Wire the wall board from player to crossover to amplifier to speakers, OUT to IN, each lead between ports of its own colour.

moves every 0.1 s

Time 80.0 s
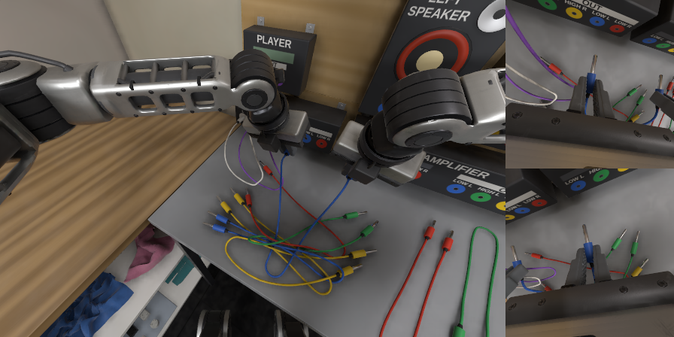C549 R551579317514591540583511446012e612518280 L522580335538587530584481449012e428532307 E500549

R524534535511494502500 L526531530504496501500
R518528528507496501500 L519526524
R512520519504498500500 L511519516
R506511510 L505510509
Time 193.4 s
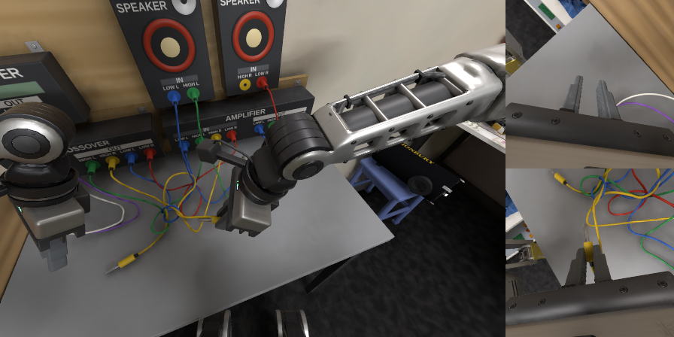C549 R484585293450586501501500600012e581520303 L418584275470587460420500561023e374524261 E500549

hold
hold
L507498503500501500500
L515498507500503500500
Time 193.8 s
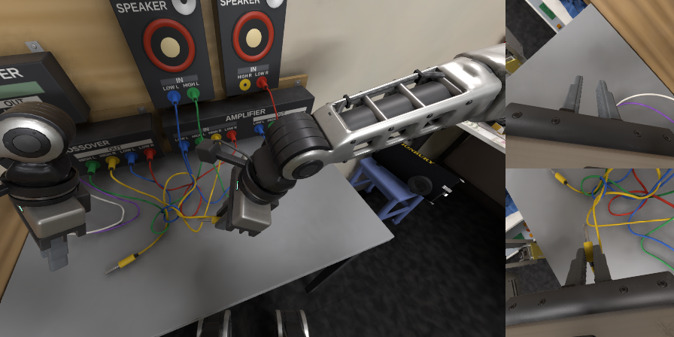C549 R484585293450586501501500600012e581520303 L420583276470587460420500560023e375524262 E500549

L525508513501507499500
L532520517501512499500
L531531516501514499500
L524537511502512498500
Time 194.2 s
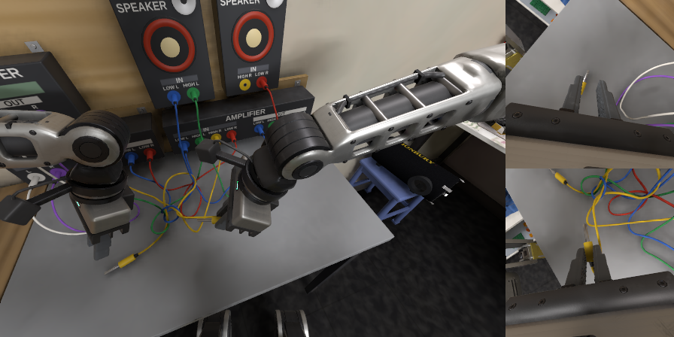C549 R484585293450586501501500600012e581520303 L431591282465587466430500572023e384525279 E500549

L513533505501507498500e514511518
L504524501501503499500
L500513500
hold
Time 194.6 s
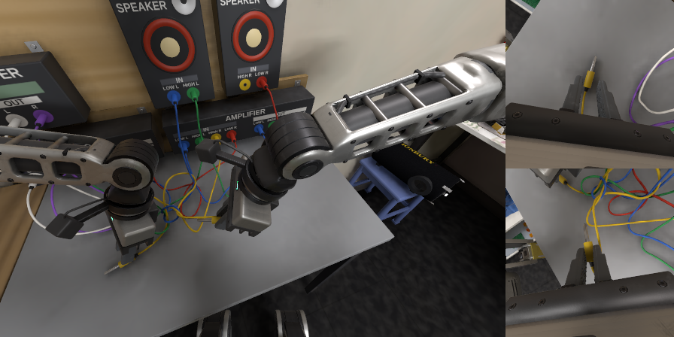C549 R484585293450586501501500600012e581520303 L435602283464588470435500576023e389529284 E500549

hold
hold
L499508499500503500500
L498516498500505500500
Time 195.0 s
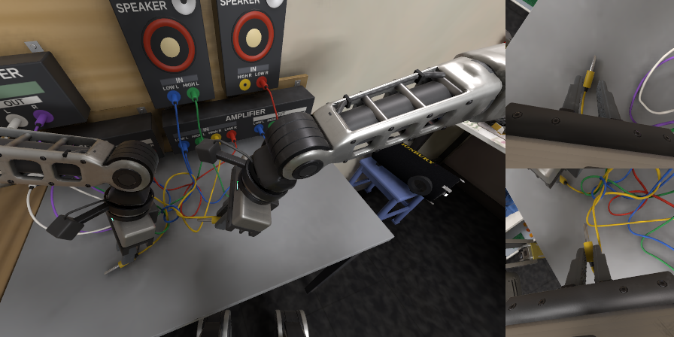C549 R484585293450586501501500600012e581520303 L435603283463588471437500577023e389530284 E500549

L498517498499504500500
L498513499
L499508499
L500503499501500499477
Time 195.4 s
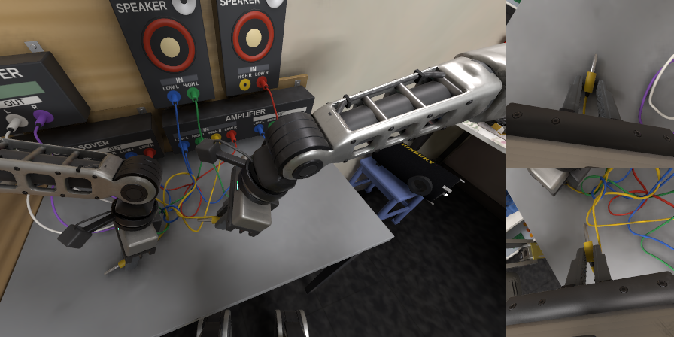C549 R484585293450586501501500600012e581520303 L434608283462588471439500580023e389533285 E500549

hold
L500501500500500500500
hold
L500500500
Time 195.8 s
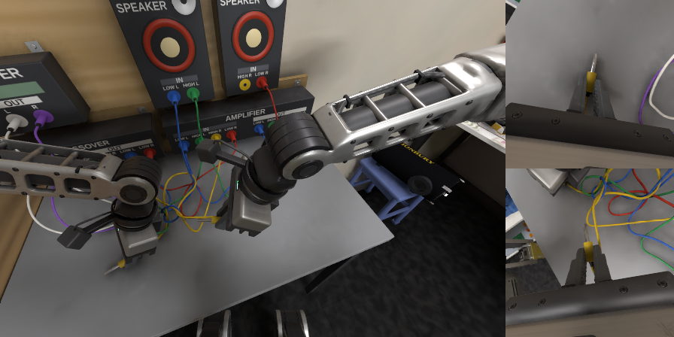C549 R484585293450586501501500600012e581520303 L434608283462588472440500580012e389533285 E500549

L500491499500497500500
L501479499500494499500
L504464499501488499500
L506454500501483500500
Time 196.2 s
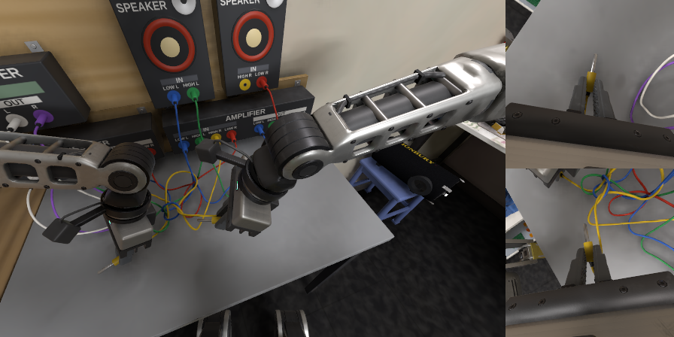C549 R484585293450586501501500600012e581520303 L435600282466589469432500573012e387529282 E500549

L509454502500476500500
R501500501500501500500 L512460504500470499500e493482490
R505498505500504500500 L513469506501467499500e495486491
R510496509500508500500 L514475508501467500500e496490493
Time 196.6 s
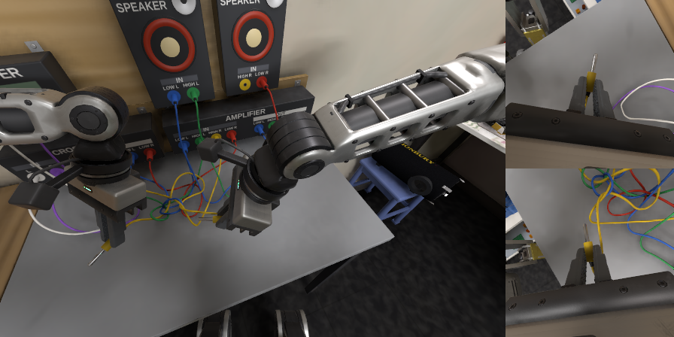C549 R485585294450586502503500600012e582520303 L439583284482590459408500540012e384522278 E500549

R517493516500514501500 L515480508500467500500e497493494
R523491522500519501500 L515483509501467500500
R525490523500521501500 L515484509501467500500
R525490523500522501500 L514485508501467500500
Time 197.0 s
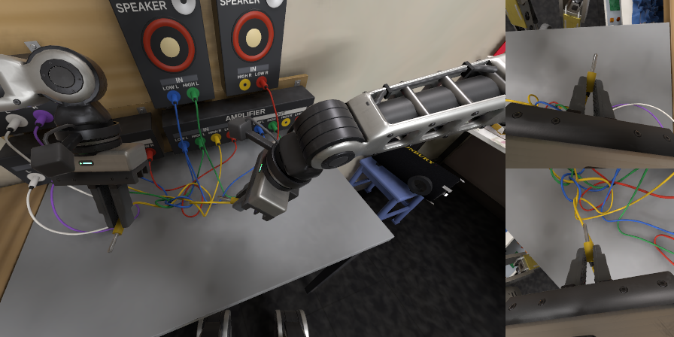C549 R494581302450586515529500596012e591518298 L446574287504590457400500491012e382519275 E500549

R525491524501522501500 L514486508501467500500
R526492525501521500500 L515486509501467501500
R526494525500520500500 L516485510501468501500e496493492
R526495525500519500500 L516486510500468500500e497492492
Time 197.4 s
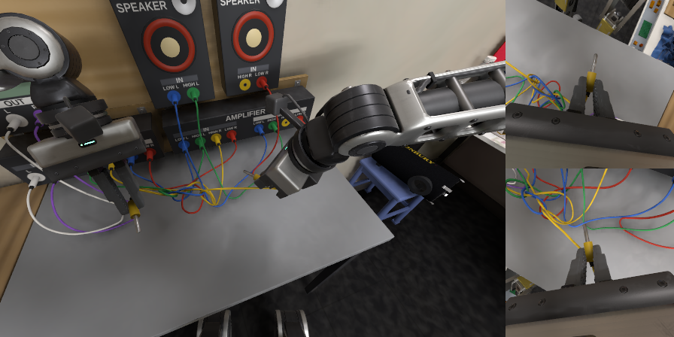C549 R505578313457585530557500582012e600518292 L452568291523591465417500445012e380518271 E500549

R525497526501518501500 L516487511500467500500
R525499526501517500500 L517487512500467501500
R525501526501516500500e509500492 L518488513500467501500
R525502526501516500500e508500493 L519489515500467500500
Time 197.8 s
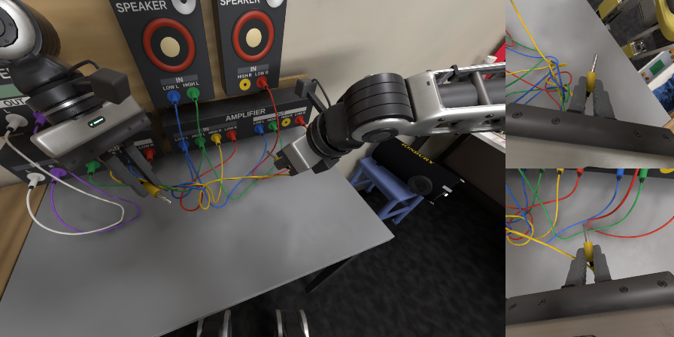C549 R516577324465584541576500565012e605518288 L460562296536591480453499412012e379515269 E500549

R525502526501515501500e509502492 L520490516499467500500
R525503526501515501500 L521490517499467500500
R524504528501515500500 L522491519499467500500
R521505529501513500500 L522492520499467499500e512483511
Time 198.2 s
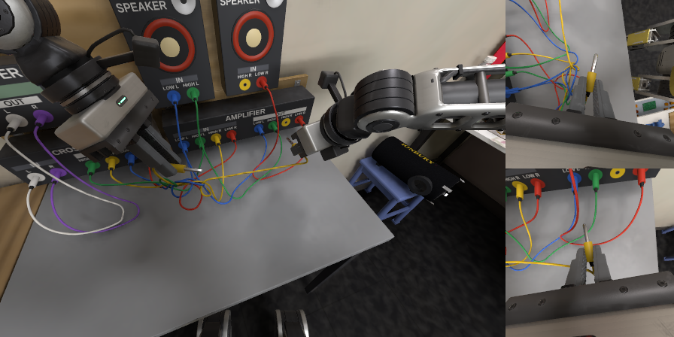C549 R527578336475583549589500545012e608520286 L469558304542591499500498400012e382511272 E500549

R517507530500511500500 L522492520499467499500
R513508531499509499500 L522492520499466499500
R506510532499505499500 L522492520499466499500
R501513533499502499500e485503514 L522492520499467499500
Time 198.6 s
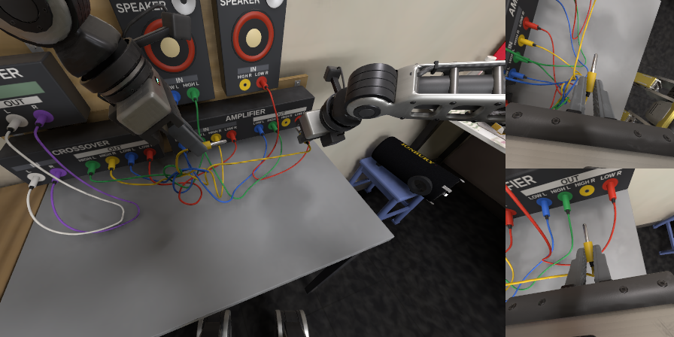C549 R532582349482584551594500533012e605522289 L479555313539591518548497412012e390502278 E500549

R498516532499500499500e483504515 L522491521500467499500
R497518529499500499500e483507514 L522492521500466499500e535472515
R496516521e487508511 L521494523500466498500e538474514
R496511513 L521495526500467498500e540477514
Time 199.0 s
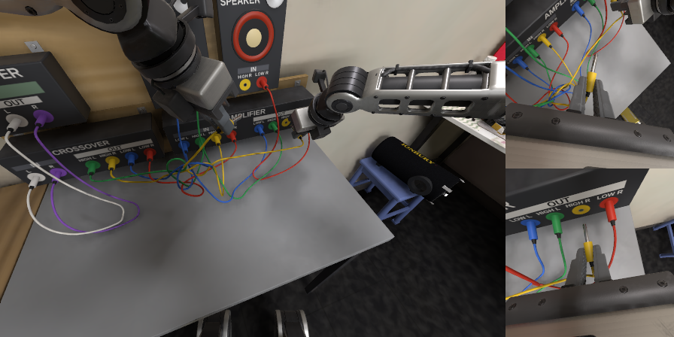C549 R531589361483585550594500533012e598524295 L488552322527590534584495446012e405491285 E500549

R498507506 L520497530500467497500e542483514
L519499534501467497500e544488514
L517502539501467497500e545494515
L515505543502467497500e546500515
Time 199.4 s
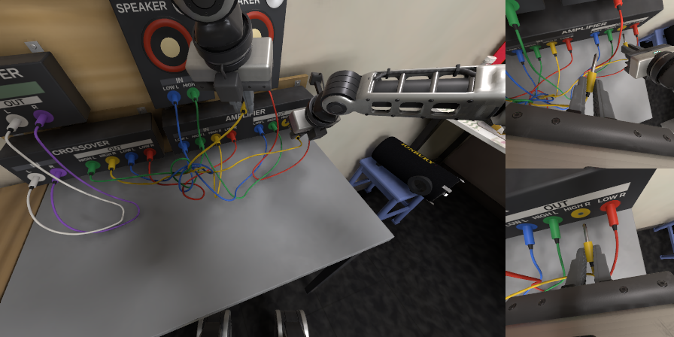C549 R530591363483585550594499533012e597525296 L496551337510589544599492492012e424485292 E500549

L513509547502468497500e546507516
R500500500500500501500 L511512546502471497500e543513515
L505514535502482498500
L499514522502493499500
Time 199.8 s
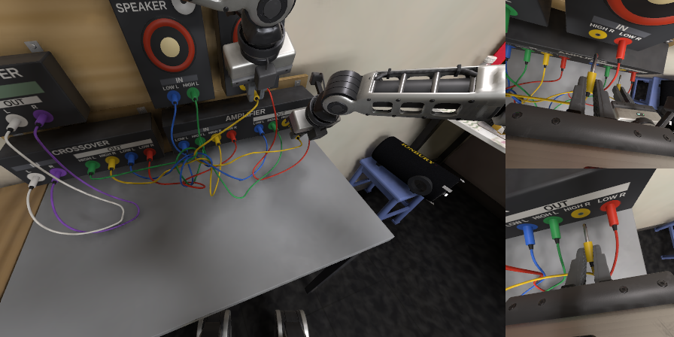C549 R530591363482585550594500533012e597525295 L501556355495588547594489531012e441490298 E500549

L497508511501498499500
L499503503
hold
hold
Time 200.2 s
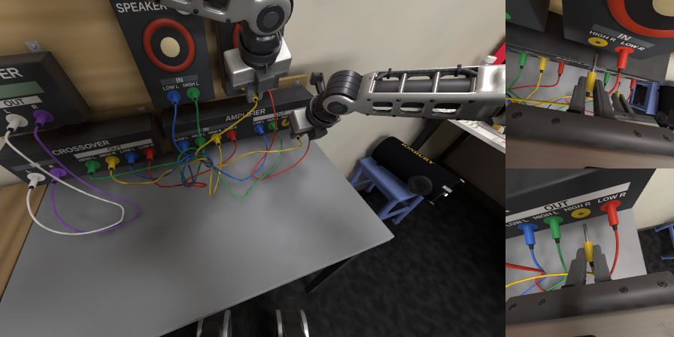C549 R530591363482585550594500533012e597525295 L500559358495588548594488533012e441491299 E500549

hold
R498499505499500499500 L498499506
R495498509 L496499511501500500500
R494498511 L495500512
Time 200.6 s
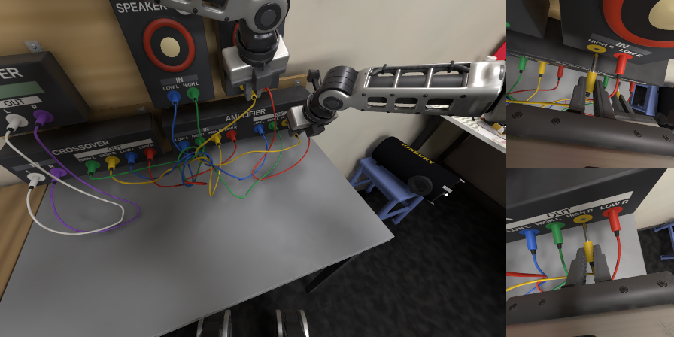C549 R529590365483585549594500533012e595525297 L499558361495587548594488532012e441492299 E500549

R496499511 L496500511
R497500510 L497499508
R497500510 L498499507
R497499511 L498500507
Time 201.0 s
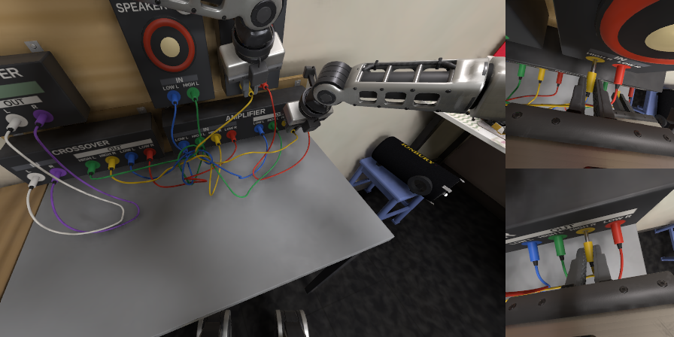C549 R528590369483586549594500533012e592526299 L497558364495587548594488533012e441494300 E500549

R497499512501500500500 L499500505
R496498515502500501500 L497500509
R495498517 L495499514
R495497519 L494499518502500500500
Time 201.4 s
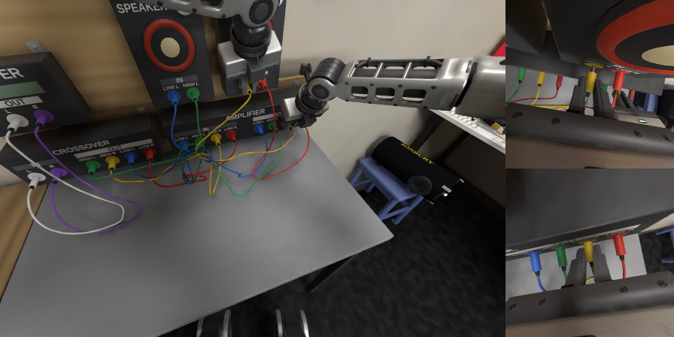C549 R526590374483586548594500533012e588527301 L496558367495588547594488533012e441495301 E500549

R496496516 L493499519
R496496517503500501500 L492498522503499501500
R496496518 L490498525e503500500
R495496519 L490498525
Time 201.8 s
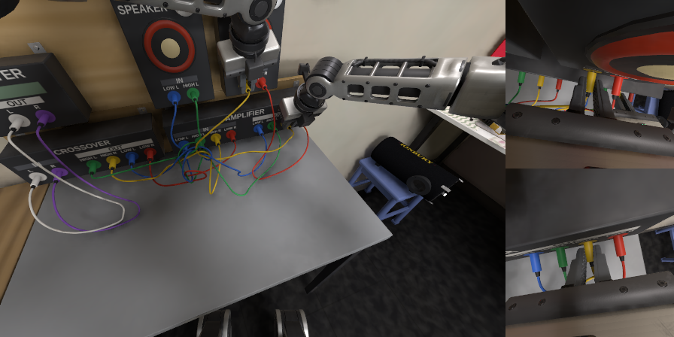C549 R526590375483586548594500534012e587527303 L495558370494588546594489533012e442497303 E500549

L490497522505500500500
hold
R495496519 L490497521
hold
hold
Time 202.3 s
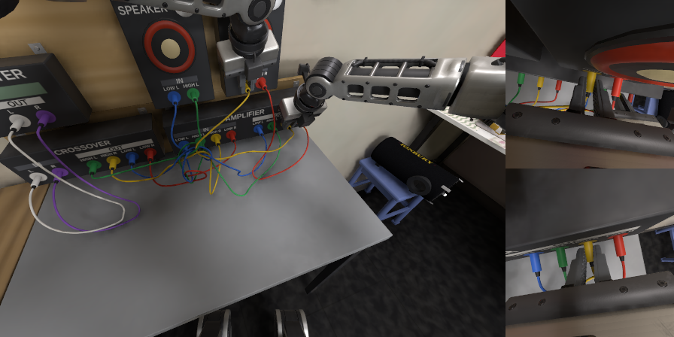C549 R526590375483586548594500534012e586527303 L495558370495588547594489532012e442497303 E500549

R498498510e500494500 L496499511504499500500
R499499502502500501500e506495497 L499500502503499500500
R500499500e503498499 L500500500502500500500
R499500500501500500511e500500500 L500500500501500500511
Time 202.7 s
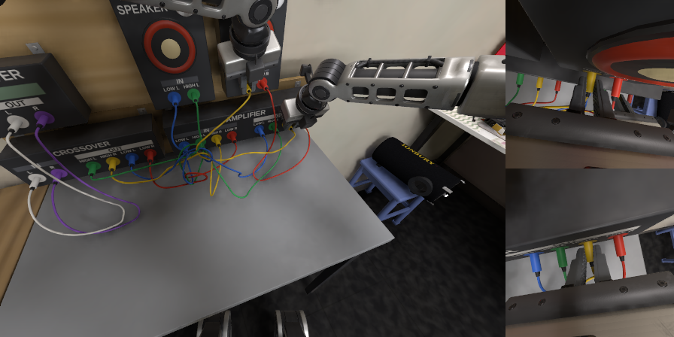C549 R526590373483586548594500533017e589526300 L496558369495588548594488532012e442495301 E500549

R499499500501500500500
R501500500 L500499500
L501499499
R500499499 L500499498
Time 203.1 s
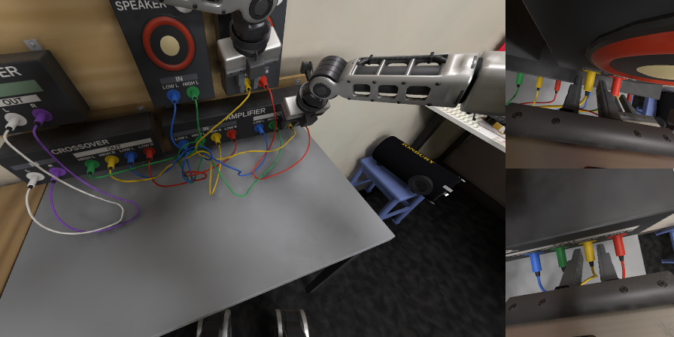C549 R526589373483585549594500533023e589525300 L496557368495587548594488533023e442495301 E500549

R501491494 L500491494
R503482489500500500510 L500482490500500500510
R506479488 L501480486
R506480487 L501484483
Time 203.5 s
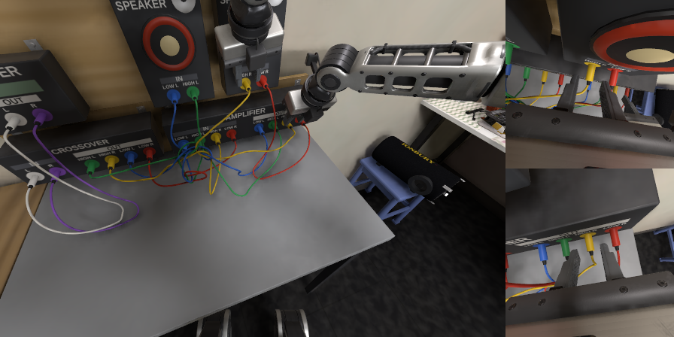C549 R528582369483585549594500533033e592522298 L496550364495587549594488532033e440491299 E500549

R510474482 L501484474e493480489
R514468475 L503482463
R518466471 L506484456
R520469470 L507489455
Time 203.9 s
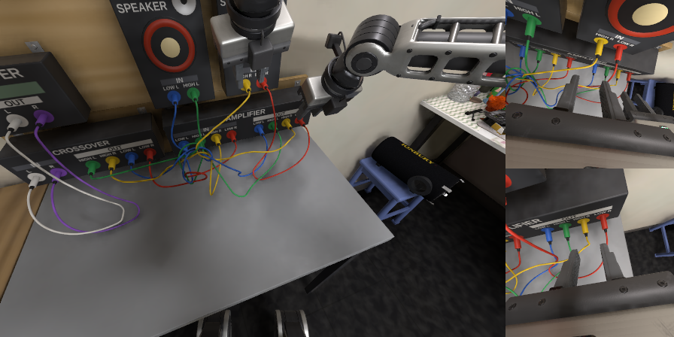C549 R535569358483585549594500533033e602517291 L498544348495587549594487532033e436483293 E500549

R522471469 L508493456e499482485
R523475468 L507495457
R519483474 L506498465
R514491482 L504501476
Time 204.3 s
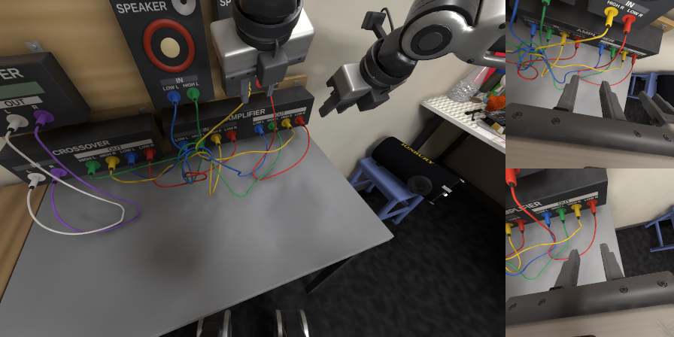C549 R543560346483585549594500533033e612514280 L501543331495587549594487532033e436477288 E500549

R507497491e507497490 L502502489
hold
hold
L500500500
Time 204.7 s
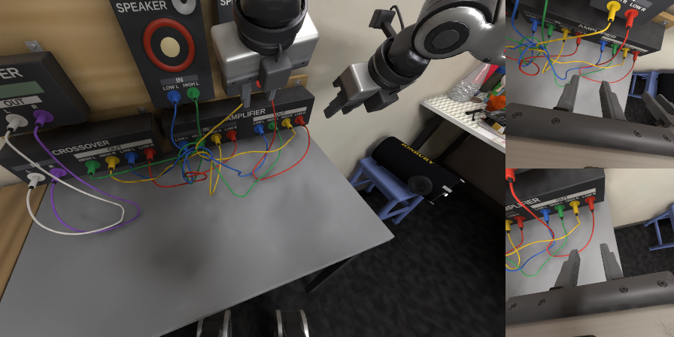C549 R544560344483585549594500533033e614513277 L501543329495587548594488532033e436476287 E500549

R500500500
hold
hold
hold
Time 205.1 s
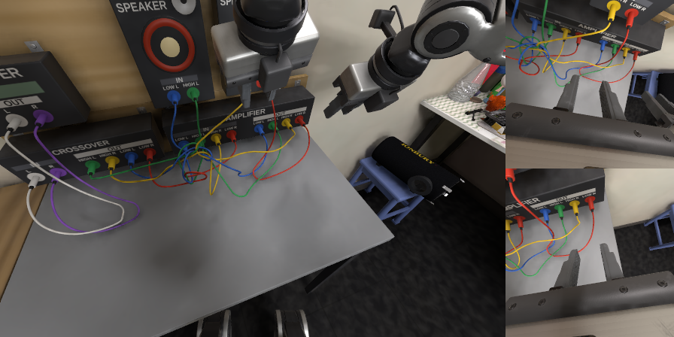C549 R544560344483585549594500533033e614513277 L501543329495587548594488532033e436476287 E500549

hold
hold
hold
hold
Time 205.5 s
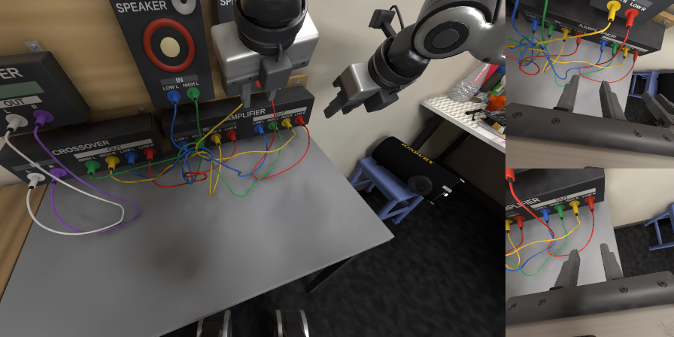C549 R544560344483585549594500533033e614513277 L501543329495587548594488532033e436476287 E500549

done
